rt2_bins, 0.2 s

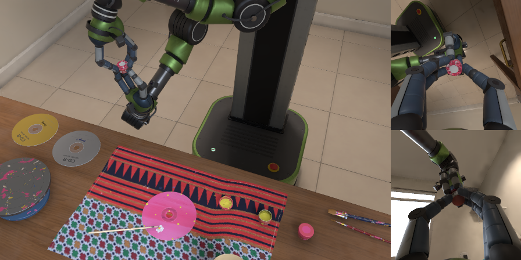R 435 -319 90, 9 -18 98, -33 -93 -14, 12, tips 0 -14 143, 12 11 145, -12 20 148. L 446 -327 115, -14 14 -98, 80 -57 -20, 22, tips 0 18 144, 12 -19 146, -12 -23 146. Camera 1110 140 702, -64 -24 -73, -36 93 1

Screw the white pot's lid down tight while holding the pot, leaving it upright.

0 128 128 128 128 128 128 254 128 128 128 128 128 128 128 128 128 128 128 128 128 128 128 239 128 128 128 128 128 128 128 128 128
